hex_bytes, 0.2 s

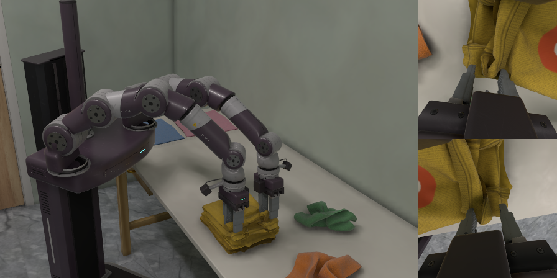R 95 784 1088, 4 100 -6, 50 -7 -86, 42. L 212 786 1161, 7 99 -13, -49 15 86, 42. Base. Camera 1648, 1 42 91, 100 -3 0

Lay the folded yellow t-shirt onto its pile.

80180B8077D481C80367A8047F27FB8277F6800680800800800
